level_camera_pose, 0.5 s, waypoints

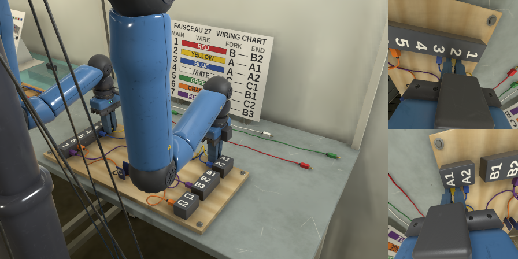R 58 639 870, -1 100 1, -54 0 -84, 11. L -292 640 1039, 1 100 -1, 54 0 84, 11. Base. Camera 1534, 0 53 85, 100 0 0
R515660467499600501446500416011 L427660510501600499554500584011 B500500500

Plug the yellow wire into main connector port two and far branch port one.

R514660468500600500446500416026 L427660510500600500554500584026
